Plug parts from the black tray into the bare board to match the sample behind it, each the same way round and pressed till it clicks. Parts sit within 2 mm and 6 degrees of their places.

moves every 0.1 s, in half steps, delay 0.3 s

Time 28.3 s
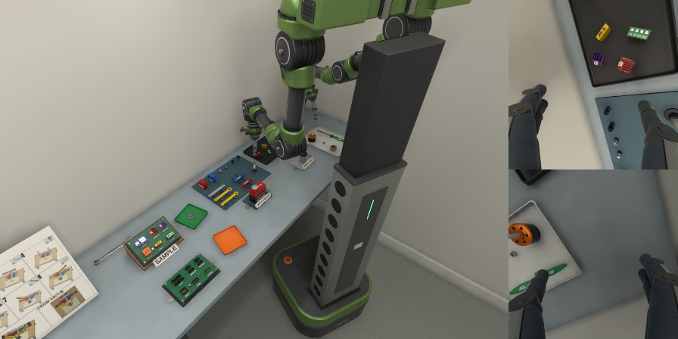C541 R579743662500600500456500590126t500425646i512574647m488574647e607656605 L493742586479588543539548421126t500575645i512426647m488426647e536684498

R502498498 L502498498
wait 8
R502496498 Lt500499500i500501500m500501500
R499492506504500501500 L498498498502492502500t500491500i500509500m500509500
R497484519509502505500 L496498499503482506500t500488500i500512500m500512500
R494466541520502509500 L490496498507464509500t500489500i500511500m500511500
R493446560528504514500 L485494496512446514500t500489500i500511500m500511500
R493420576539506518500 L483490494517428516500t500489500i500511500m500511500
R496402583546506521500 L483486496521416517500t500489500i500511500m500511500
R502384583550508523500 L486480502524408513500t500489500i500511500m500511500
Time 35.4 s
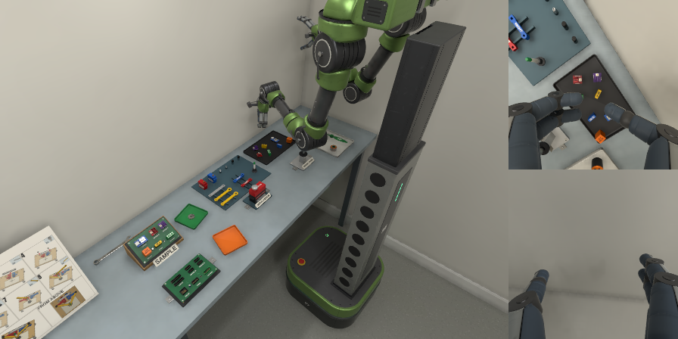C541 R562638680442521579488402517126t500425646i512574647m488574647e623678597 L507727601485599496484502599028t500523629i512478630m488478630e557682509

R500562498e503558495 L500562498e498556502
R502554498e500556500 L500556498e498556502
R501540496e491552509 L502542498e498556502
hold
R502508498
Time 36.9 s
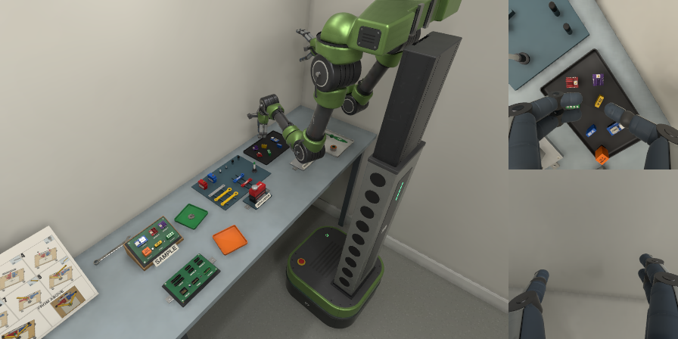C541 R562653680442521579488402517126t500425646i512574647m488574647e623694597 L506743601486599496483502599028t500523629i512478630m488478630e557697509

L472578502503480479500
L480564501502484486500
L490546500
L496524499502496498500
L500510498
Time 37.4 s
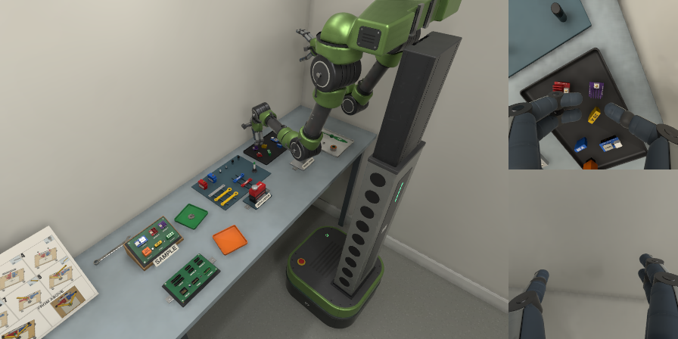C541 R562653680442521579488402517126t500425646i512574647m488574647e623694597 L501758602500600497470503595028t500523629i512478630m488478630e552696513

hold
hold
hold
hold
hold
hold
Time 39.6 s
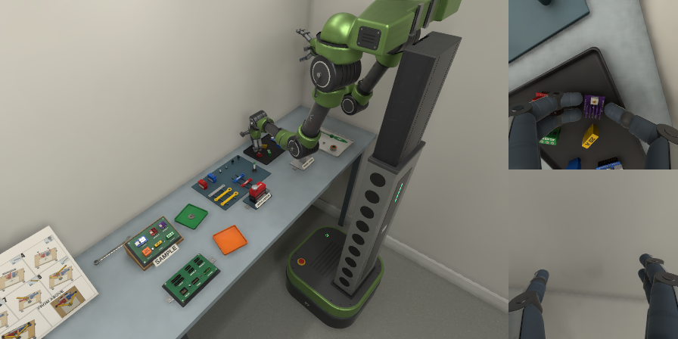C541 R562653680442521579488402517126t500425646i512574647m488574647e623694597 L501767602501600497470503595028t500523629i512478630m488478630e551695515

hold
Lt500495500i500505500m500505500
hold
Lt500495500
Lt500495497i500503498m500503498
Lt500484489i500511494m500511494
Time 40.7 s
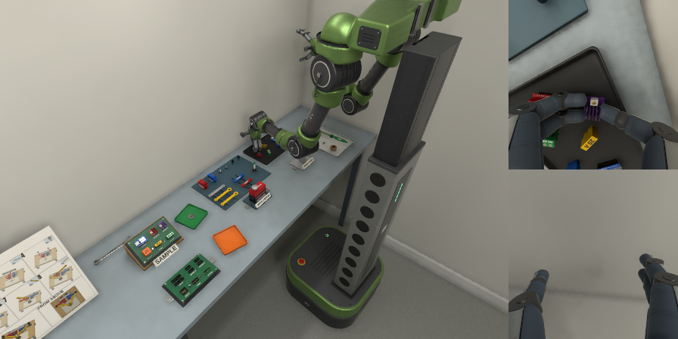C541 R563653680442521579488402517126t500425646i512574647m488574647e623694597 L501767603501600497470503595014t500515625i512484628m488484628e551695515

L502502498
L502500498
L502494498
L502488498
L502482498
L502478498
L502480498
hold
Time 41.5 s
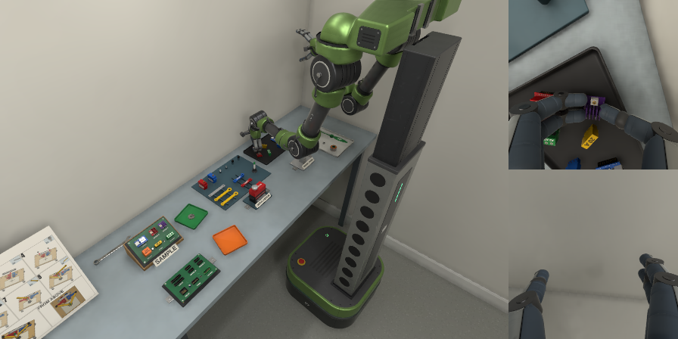C541 R562653680442521579488402517126t500425646i512574647m488574647e623694597 L501766602501600497470503595014t500515626i512484629m488484629e551695515

hold
L500498498
hold
hold
L500486498
L499472492
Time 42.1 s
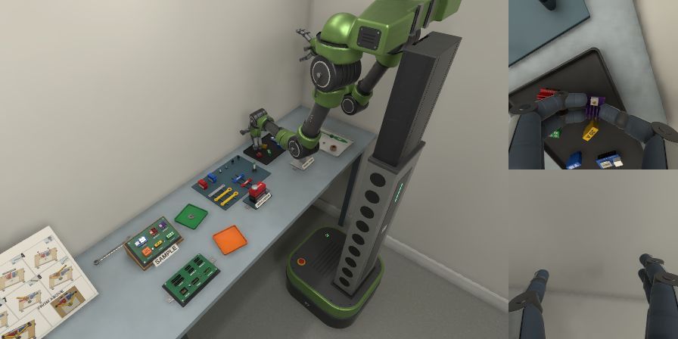C541 R562653680442521579488402517126t500425646i512574647m488574647e623694597 L501763602501600497470503595014t500515626i512484629m488484629e551695514

L494444475502498500500
L486422448500496500500
L474404407500492500500
L460398370500488500500
L451412337500486500500
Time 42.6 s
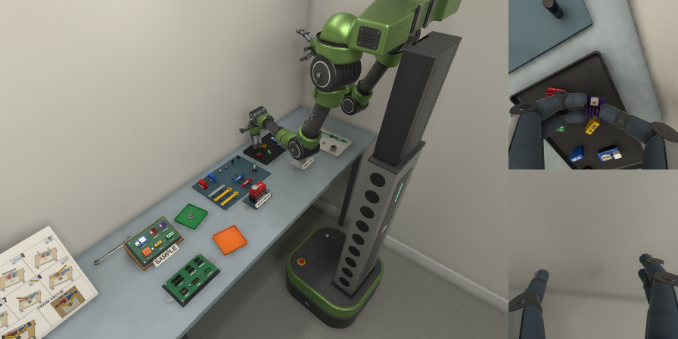C541 R562653680442521579488402517126t500425646i512574647m488574647e623694597 L500756599501600498469502595014t500515626i512484629m488484629e553696512

L446430318500484500500
L445458310498484500500
L444478306498484500500
L442492306498484500500
L442498306498484500500
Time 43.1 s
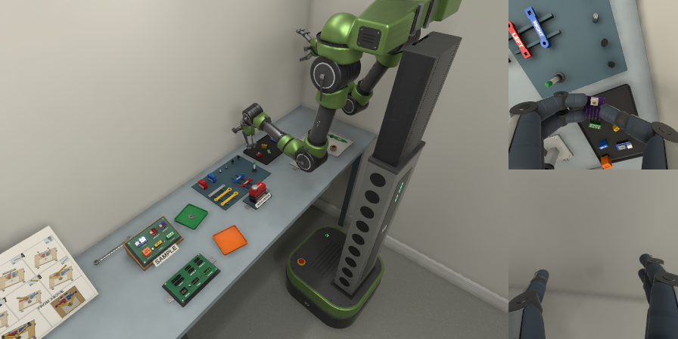C541 R562653680442521579488402517126t500425646i512574647m488574647e623694597 L490740569501600499460502592014t500515626i512484629m488484629e560699496

L442500306498484500500
L442502306498482500500
L442500306498482500500
L442502306498482500500
L442500304498484500500
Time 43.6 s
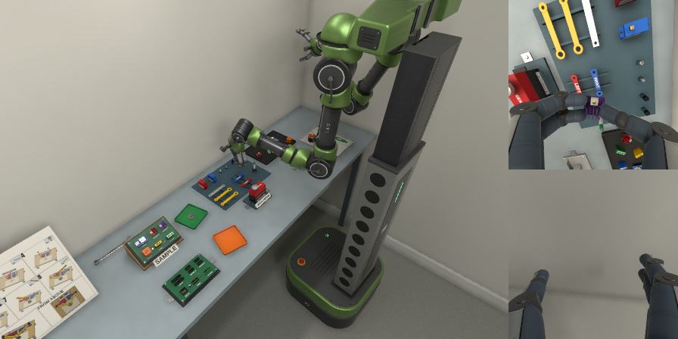C541 R562653680442521579488402517126t500425646i512574647m488574647e623694597 L479739531501600499450502587014t500515626i512484629m488484629e568699491

L442500304498484500500
L442500304498484500500
L442500304498484500500
L442500304498482500500
L442502304498482500500
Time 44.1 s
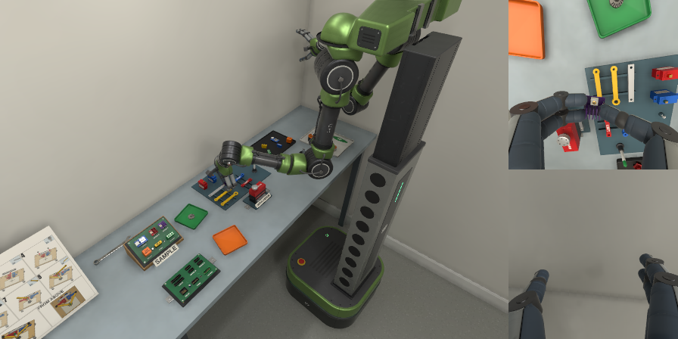C541 R562653680442521579488402517126t500425646i512574647m488574647e623694597 L467739492501600499440502580014t500515626i512484629m488484629e561699490

L442510304498482500500
L442522304498484500500
L443544308498484500500
L446564316498484500500
L456576341498486500500
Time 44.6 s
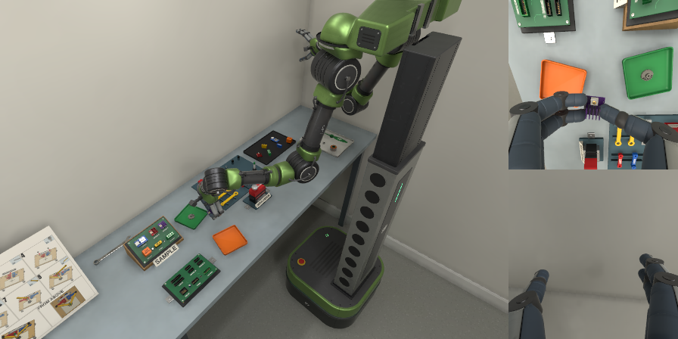C541 R562653680442521579488402517126t500425646i512574647m488574647e623694597 L455741454502600499431502572014t500515626i512484629m488484629e543696479

L466578372498490502500
L479564416498494502500
L489546453498496502500
L497524480
hold
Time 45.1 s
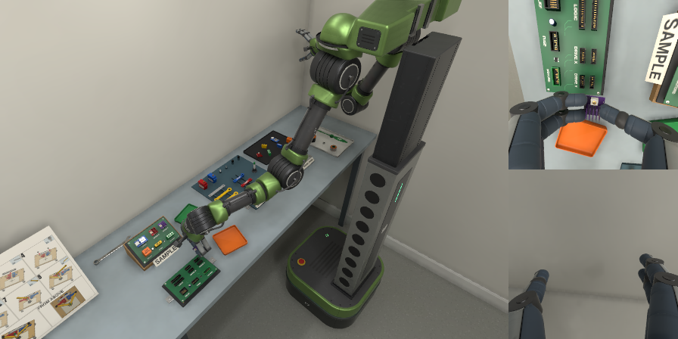C541 R562653680442521579488402517126t500425646i512574647m488574647e623694597 L446755423502600500425502566014t500515626i512484629m488484629e528686463

L502502498
hold
hold
hold
hold
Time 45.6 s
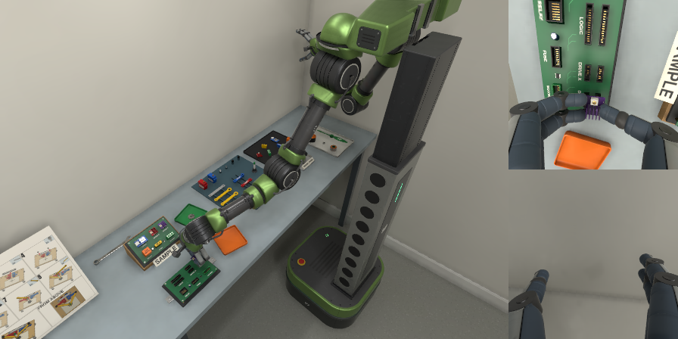C541 R562653680442521579488402517126t500425646i512574647m488574647e623694597 L446758421502600499425502566014t500515626i512484629m488484629e526685461

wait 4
L502498502
hold
hold
L507500503
L510504502500498498500
L512506502
L512506502
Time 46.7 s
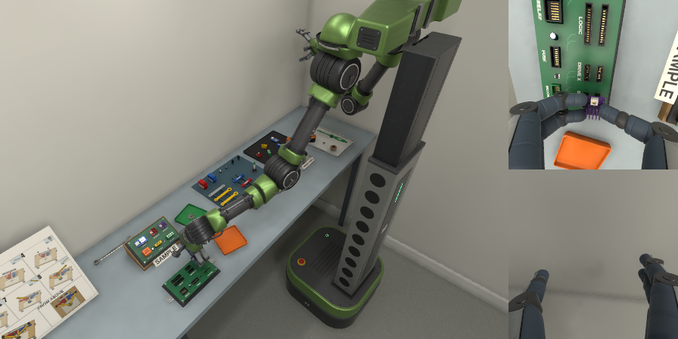C541 R562653680442521579488402517126t500425646i512574647m488574647e623694597 L445758421501600499425502566014t500515626i512484629m488484629e526685461

L509506503
L506506501498500500500
L504508499
L504510499
L504510501
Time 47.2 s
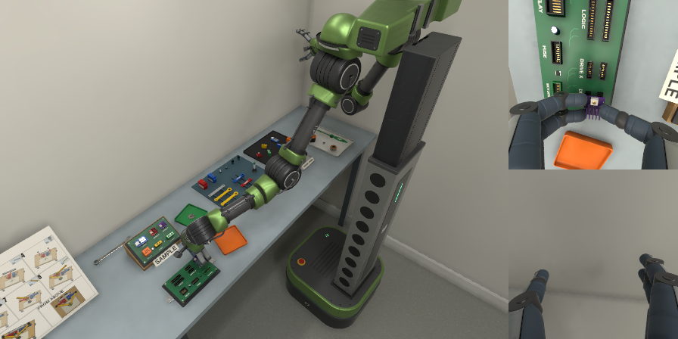C541 R562653680442521579488402517126t500425646i512574647m488574647e623694597 L447760422502600499424503565014t500515626i512484629m488484629e527686462

L502510502
L504514501
L504518501
L504522501t500479485i500519488
L504528501
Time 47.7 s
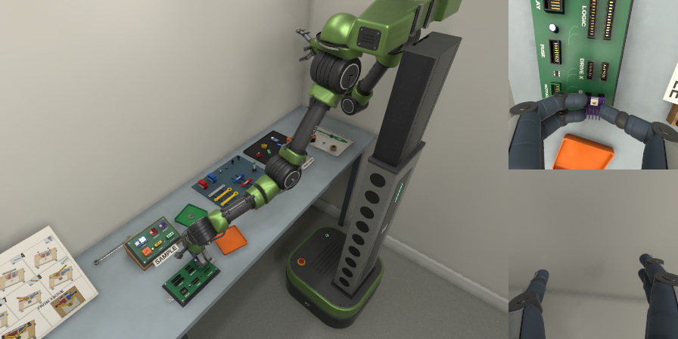C541 R562653680442521579488402517126t500425646i512574647m488574647e623693597 L447761422502600498424503565014t500515626i512484629m488484629e527686462

L507532503
L507532503
L504524501
L504512501
L504506501
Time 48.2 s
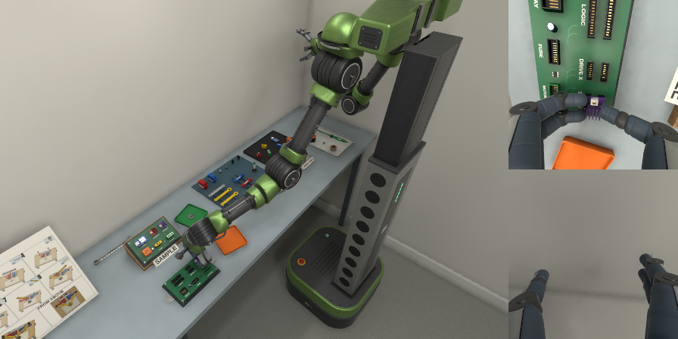C541 R563653680442521579488402517126t500425646i512574647m488574647e623693597 L447763422501600497424503565014t500515626i512484629m488484629e526685461

L504500501
L504498501
hold
Lt500479483i500519489
hold
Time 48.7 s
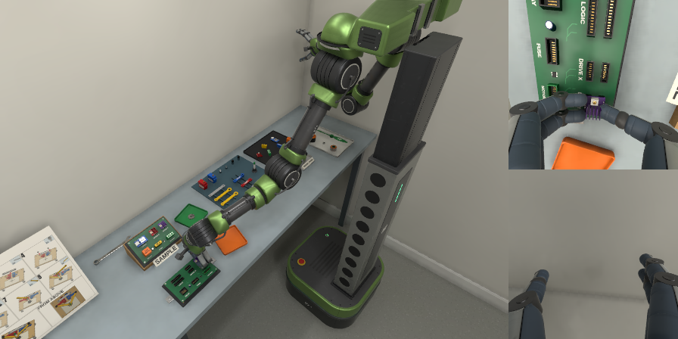C541 R562653680442521579488402517126t500425646i512574647m488574647e623694597 L447763422502600498424503565014t500515626i512484629m488484629e527686462

hold
Lt500488492i500510495m500510495
Lt500499500i500501500m500501500
Lt500502500i500499500m500499500
Lt500503500i500497500m500497500
Lt500505500i500495500m500495500
Lt500509502i500491501m500491501
L504498499t500510503i500489502m500489502
Lt500506502i500493501m500493501
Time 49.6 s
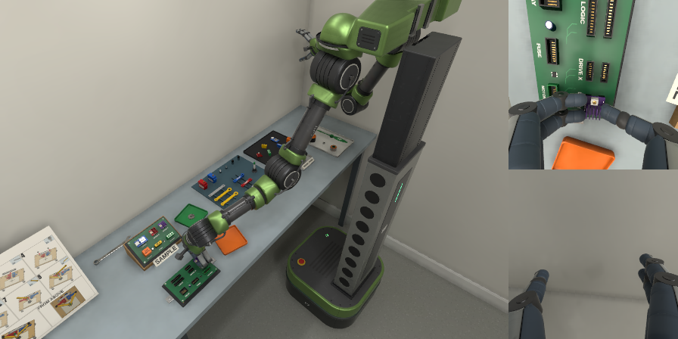C541 R562653680442521579488402517126t500425646i512574647m488574647e623693597 L447763422502600498424503565018t500518626i512483629m488483629e527686462

Lt500503502i500497501m500497501
hold
hold
Li500501500
L502494500
L502490500
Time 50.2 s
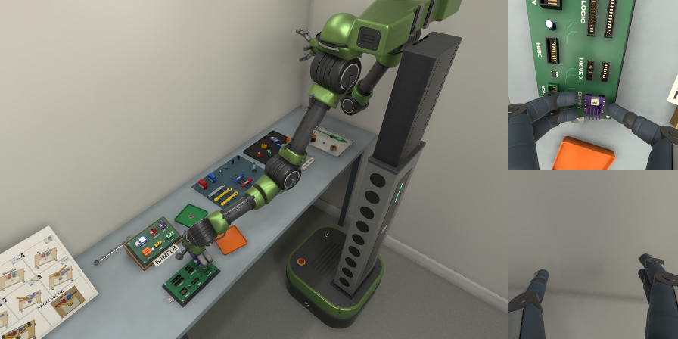C541 R562653680442521579488402517126t500425646i512574647m488574647e623693597 L447763422502600498424503565036t500527629i512473631m488473631e527686462

L505482507500502500500
L511474521500504500500
L522456551500512500500
L537432585502518502500
L551412624502528502500
L566404654502534500500
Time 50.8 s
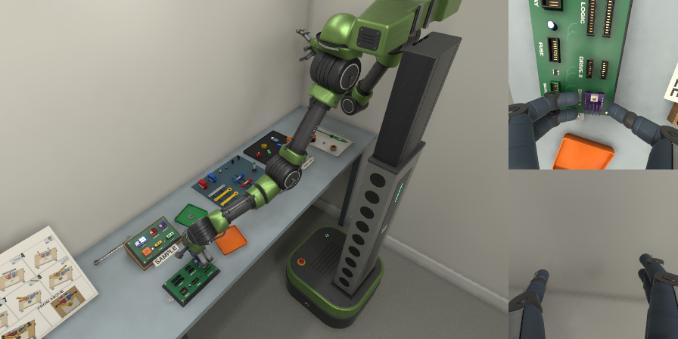C541 R562653680442521579488402517126t500425646i512574647m488574647e623694597 L448760423502600498425503566036t500527629i512474631m488473631e529688464

L575414673500540500500
L578434682502540498500
L580458684502542500500
L579478686502542500500
L578492684502542500500
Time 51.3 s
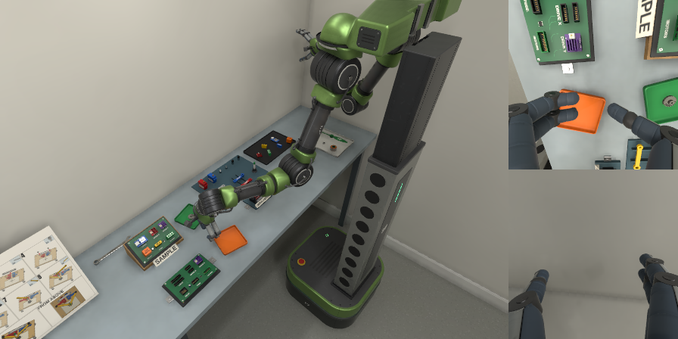C541 R562653680442521579488402517126t500425646i512574647m488574647e623694597 L458744450501600497440503580036t500527629i512474631m488473631e546697480

L578498684502542498500
L578500684502542498500
L579500686502542500500
L579500686504542499500
L578500684504542499500
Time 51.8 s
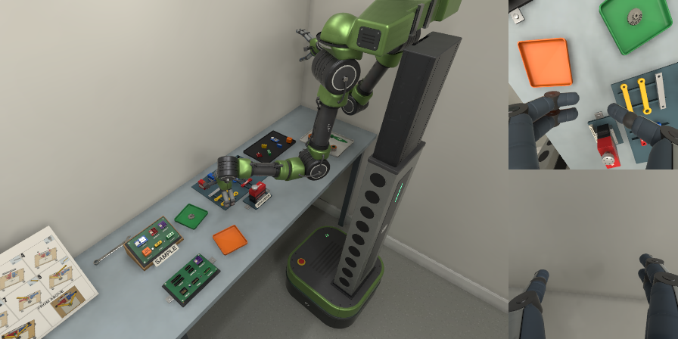C541 R562653680442521579488402517126t500425646i512574647m488574647e623694597 L474740487501600497465503594036t500527629i512474631m488473631e564699491

L578500684504542499500
L578500684502542500500
L579500686502542500500
L579500686502542500500
L577500687504542499500
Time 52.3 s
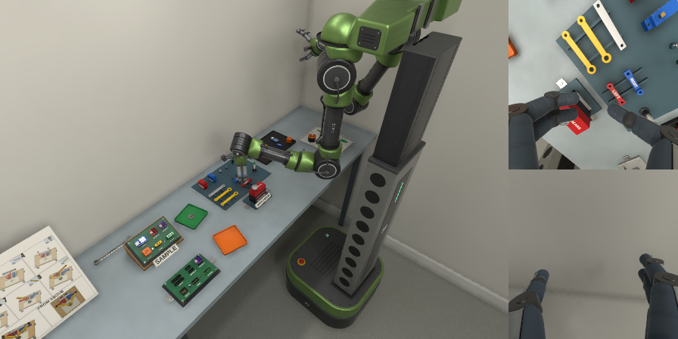C541 R562653680442521579488402517126t500425646i512574647m488574647e623694597 L489740524500600497494503600036t500527629i512474631m488473631e573699489

L579500686504542499500
L579500686504542499500
L579502686502542500500
L579508686502542500500
L579520688502542498500
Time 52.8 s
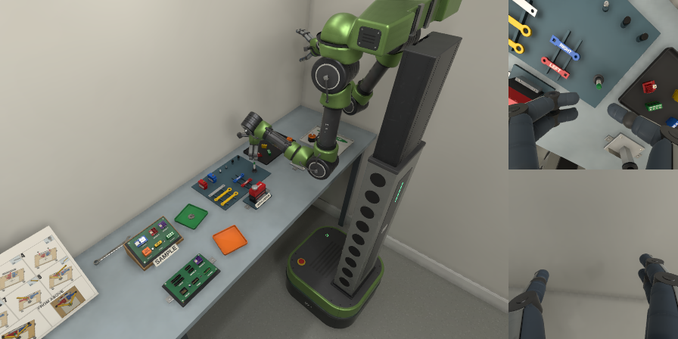C541 R562653680442521579488402517126t500425646i512574647m488574647e623694597 L504740561499600497523503597036t500527629i512474631m488473631e564699493

L577538687502542498500
L576560683502540498500
L569576663502536500500
L559582637502530500500
L543574599504524499500
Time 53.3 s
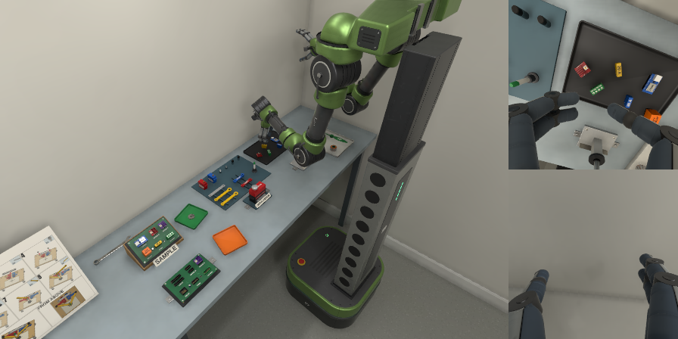C541 R562653680442521579488402517126t500425646i512574647m488574647e623694597 L519744599499600497550504587036t500527629i512474631m488473631e554696514

L527556561
L515536530
hold
L502506502
hold
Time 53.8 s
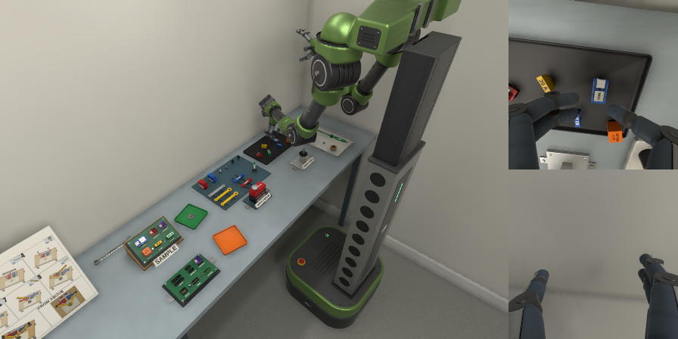C541 R563653680442521579488402517126t500425646i512574647m488574647e623694597 L529759622499600497564503577036t500527629i512474631m488473631e550689531

hold
hold
hold
hold
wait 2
L499498496
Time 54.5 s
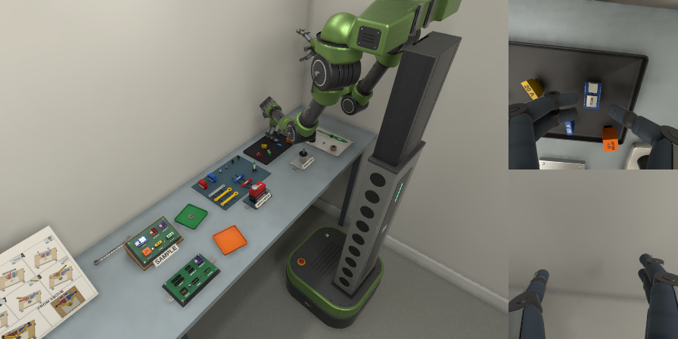C541 R563653680442521579488402517126t500425646i512574647m488574647e623694597 L529760623499600498565502576036t500527629i512474631m488473631e550689531

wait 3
L497504496t500497500i500503500m500504500
L495510497t500495498i500504499m500504499
L495516497t500498500i500502500m500503500
L495518497t500494498i500504499m500504499
L497518496t500501501i500500501m500500501
L499518496500500502500
L499520496m500499500
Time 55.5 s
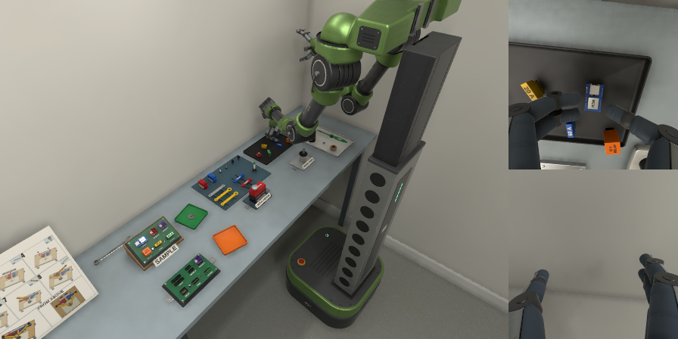C541 R563653680442521579488402517126t500425646i512574647m488574647e623694597 L528762622499600498565502576029t500523629i512477630m488477630e550689531

L501520496i500499500
L502516498
L502512498
hold
hold
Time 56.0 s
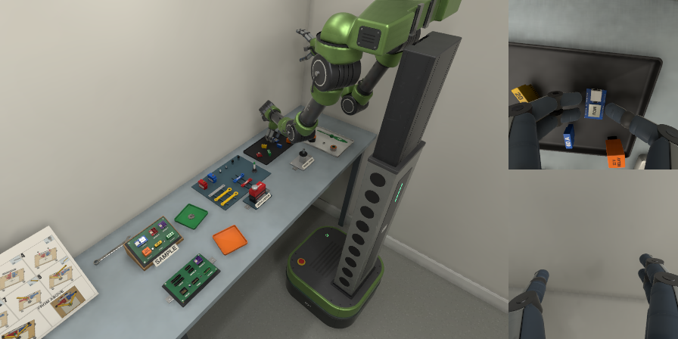C541 R563653680442521579488402517126t500425646i512574647m488574647e623694597 L528766622498600498565503576030t500524629i512477631m488477630e549689532

hold
L500498498
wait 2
Lt500492500i500505500m500508500
Lt500490500m500510500
Lt500495500i500505500m500505500
Lt500495497i500504498m500503498
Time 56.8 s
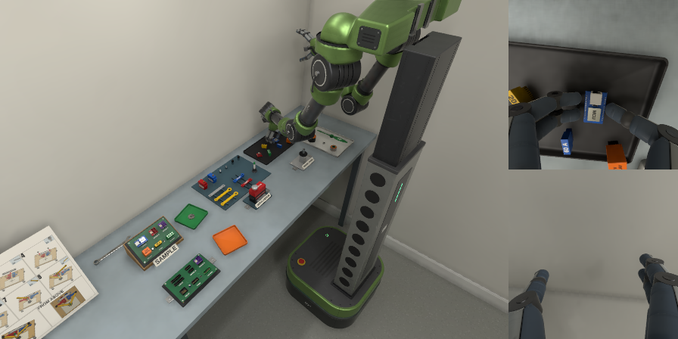C541 R563653680442521579488402517126t500425646i512574647m488574647e623694597 L528767622498600498564503576027t500523630i512478631m488479630e549688532

Lt500485489i500512493m500512493
Lt500476480i500519488m500519488
Lt500475479i500521488m500522487
Lt500479485m500519490
Lt500479484m500520490
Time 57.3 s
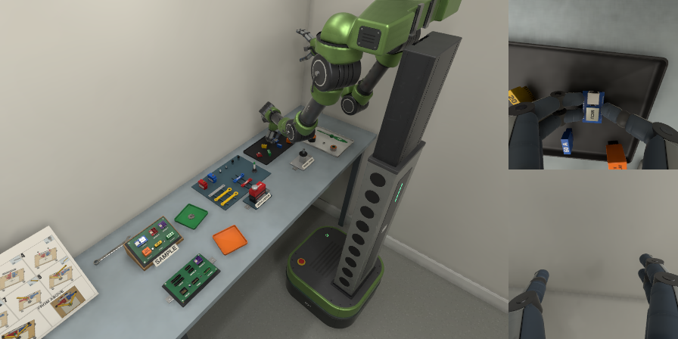C541 R563653680442521579488402517126t500425646i512574647m488574647e623694597 L528767622498600498564503576014t500514626i512483628m488483629e549688532

Li500519490
L501502496
L501498496
L501494496
L501488496
L502482498
L500478498
L502480498
hold
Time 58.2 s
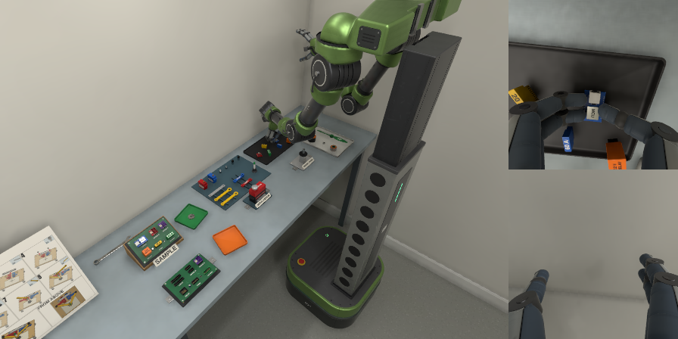C541 R562653680442521579488402517126t500425646i512574647m488574647e623694597 L528766622498600498565503576014t500515626i512484629m488484630e550689532

hold
hold
hold
L500486498
L500474498502500498500
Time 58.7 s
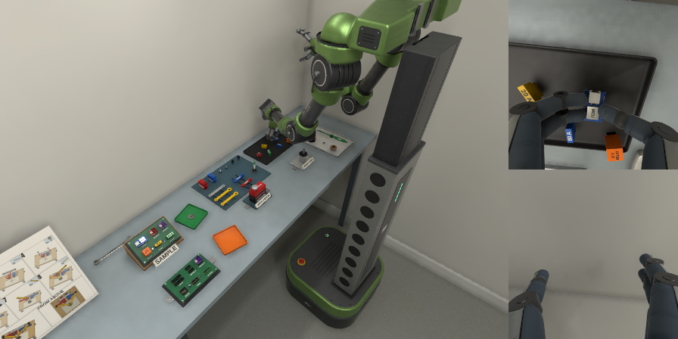C541 R563653680442521579488402517126t500425646i512574647m488574647e623694597 L528763622498600498565503576014t500515626i512484629m488484630e550689531

L499454496
L499444496503500495500
L500448498
L500464498
L502482498
hold
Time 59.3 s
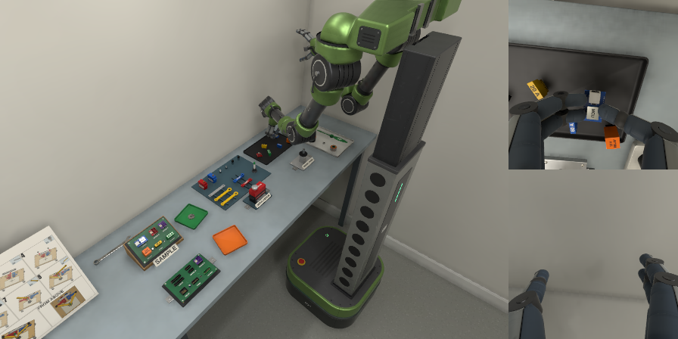C541 R563653680442521579488402517126t500425646i512574647m488574647e623694597 L528756622499600499565501576014t500515626i512484629m488484630e550690529

hold
hold
B499504500
B495514500
B489529500
L497496490 B484543500
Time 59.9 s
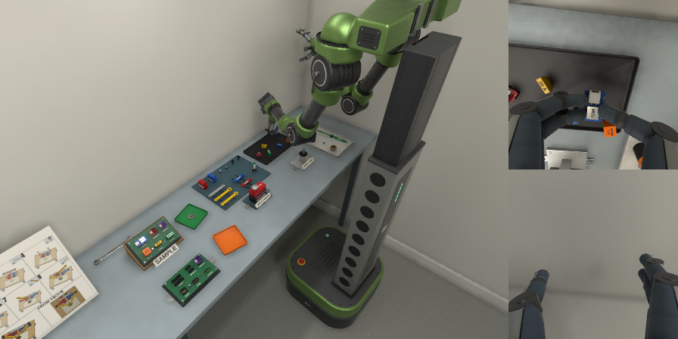C541 R563653680442521579488402517126t500425646i512574647m488574647e623694597 L528753622500600500565500576014t500515626i512484629m488484630e550690529

B480552500
B479555500
B480552500
B484544500
B489530500
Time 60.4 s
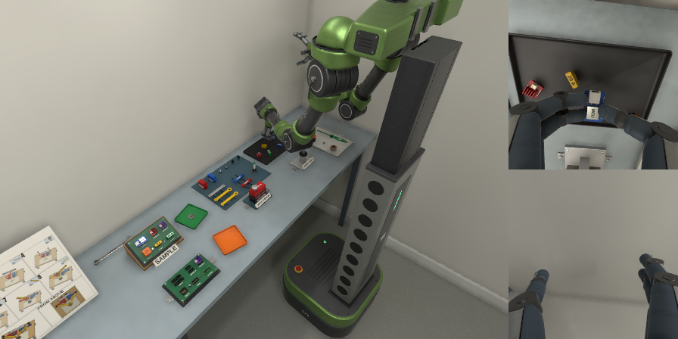C541 R554653661442521579488402517126t500425646i512574647m488574647e614694576 L520753604500600500565500576014t500515626i512484629m488484630e541690507

B495514500
hold
hold
hold
hold
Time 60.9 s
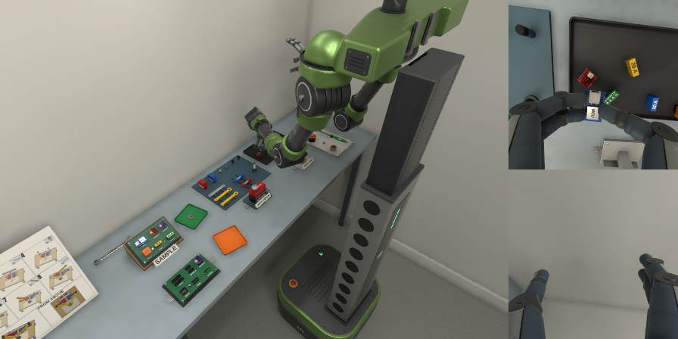C541 R547653644442521579487402516126t500425646i512574647m488574647e608693563 L512753587500600500565500576014t500515626i512484629m488484630e535690495

hold
hold
hold
hold
hold
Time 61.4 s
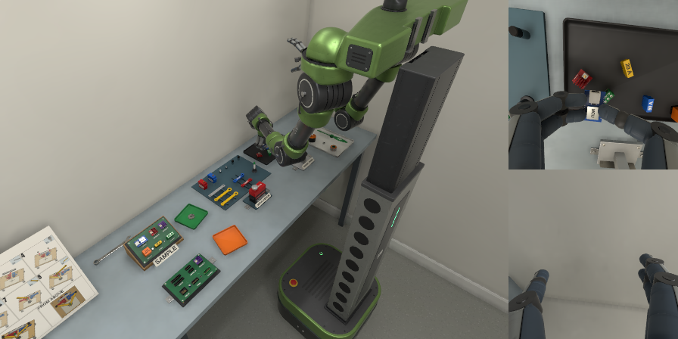C541 R548653646442521579488402517126t500425646i512574647m488574647e608694563 L513753588500600500565500576014t500515626i512484629m488484630e535690495

hold
hold
hold
L493486483500496500500
L484472464500492500500
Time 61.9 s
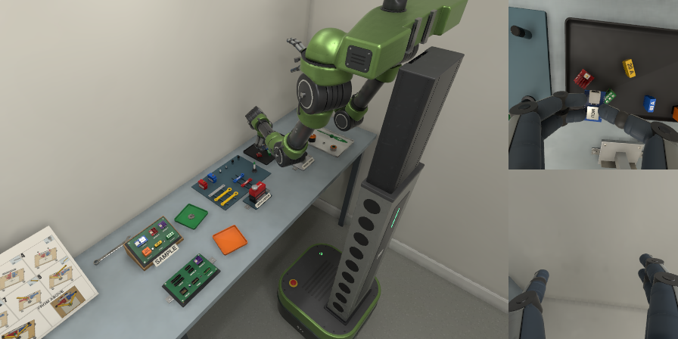C541 R548653646442521579488402517126t500425646i512574647m488574647e608694563 L513753588500600500565500576014t500515626i512484629m488484630e535690495

L469450428500484500500
L454434394500474500500
L438436356500466500500t500479484i500518488m500518489
L428450331500460500500
L422472318498458500500
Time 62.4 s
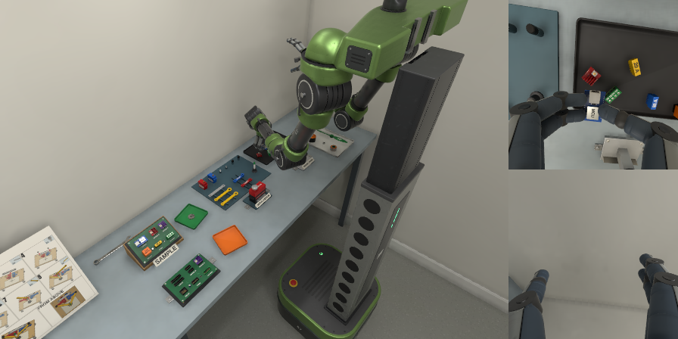C541 R548653646442521579488402517126t500425646i512574647m488574647e608694563 L510748582500600500561500580014t500515626i512484629m488484630e536693487

L421486314498456498500
L419496314498454498500
L419498312498454498500
L419500312496454501500
L421500312496456501500
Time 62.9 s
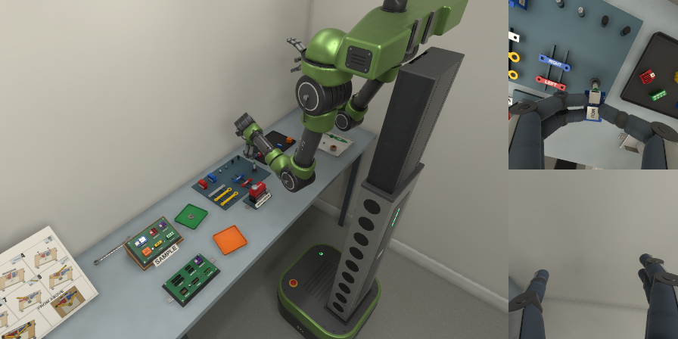C541 R548653645442521579488402517126t500425646i512574647m488574647e608694563 L495741548501600500536499593014t500515626i512484629m488484630e544699464

L421500312496456501500
L419500312496456501500
L419500312496454501500
L419502312496454501500
L419502312496454501500
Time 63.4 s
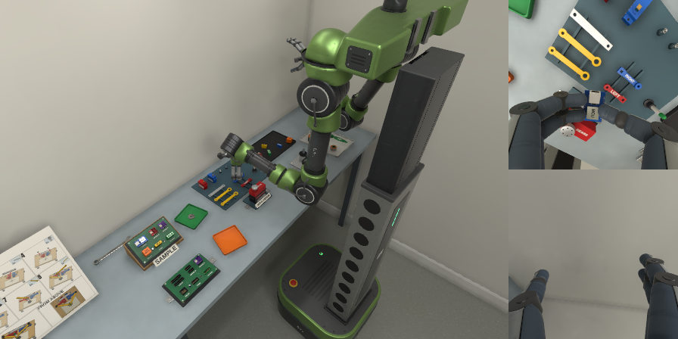C541 R548653646442521579488402517126t500425646i512574647m488574647e608694563 L479740511502600500506500600014t500515626i512484629m488484630e554699455

L417500312496456503500
L417500312496456503500
L417500310496454501500
L419500310496454501500
L419500310496454501500
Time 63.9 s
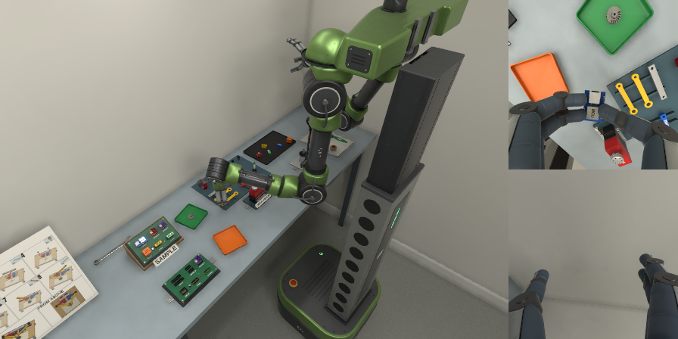C541 R548653646442521579488402517126t500425646i512574647m488574647e608694563 L463741474502600500475501597014t500515626i512484629m488484630e550699457

L419506310496456501500
L419516310496456501500
L419534314496456501500
L422554322498458500500
L434570346498464500500
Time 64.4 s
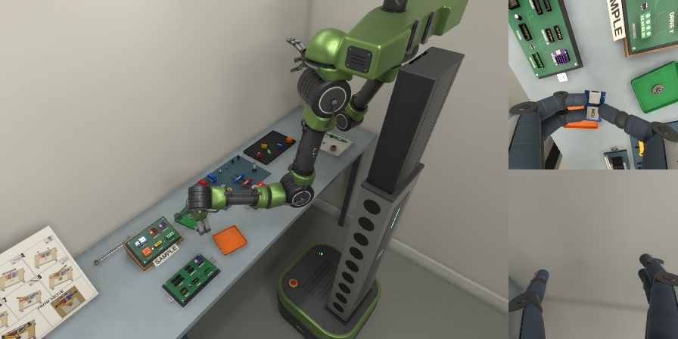C541 R547653646442521579488402517126t500425646i512574647m488574647e608694563 L446741437502600499446502584014t500515626i512484629m488484630e533697450

L449574376496470503500
L467564418496480503500
L483546452496488503500
L493526479
hold
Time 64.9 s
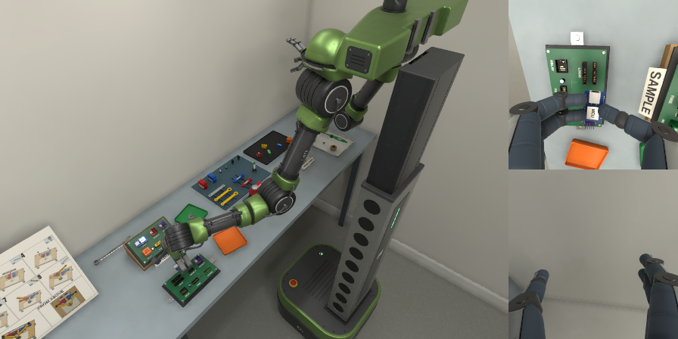C541 R547653645442521579488402517126t500425646i512574647m488574647e608694563 L432753405503600499426503567014t500515626i512484629m488484630e518691437

hold
hold
hold
hold
hold
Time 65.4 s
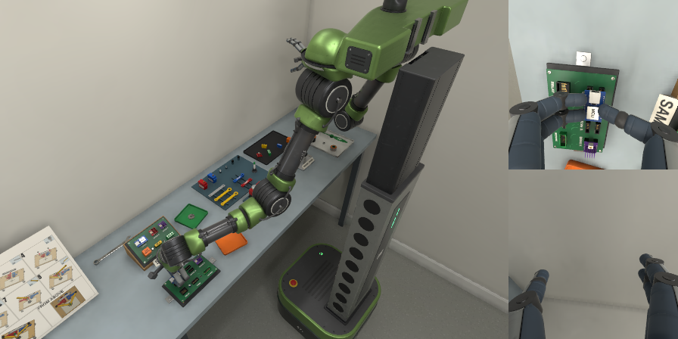C541 R547653645442521579488402517126t500425646i512574647m488574647e608694563 L431758401502600498424503565014t500515626i512484629m488484630e516690435

hold
hold
hold
L505496503
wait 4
L502504502
L504510501
